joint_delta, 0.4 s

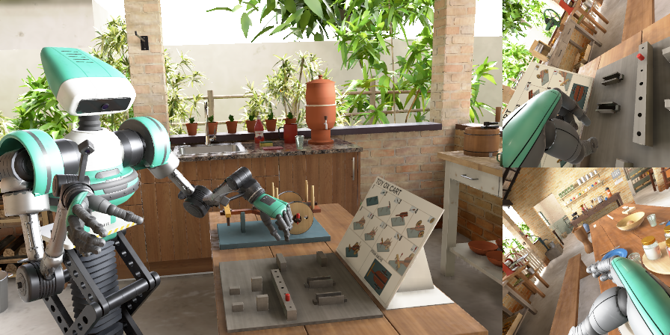R joints 16 7 9 137 -12 -75 86, 523 -327 351, 91 23 -34, 27 -96 8, 96, tips 15 -12 123, 21 106 124, 4 106 125, -13 107 122, -28 104 102. L joints 18 34 -12 118 16 -76 8, 530 264 140, 22 24 -95, -96 21 -17, 10, tips 15 -29 124, 15 -65 126, 6 -44 74, -10 -40 66, -21 -39 60. Torso joints 286. Base. Camera 1150 -837 603, -54 82 -19, 84 54 -4

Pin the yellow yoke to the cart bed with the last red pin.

R500500501500501500500500 L663406319343414517423501t500500500i500500500m500500499l500500500 B500500500
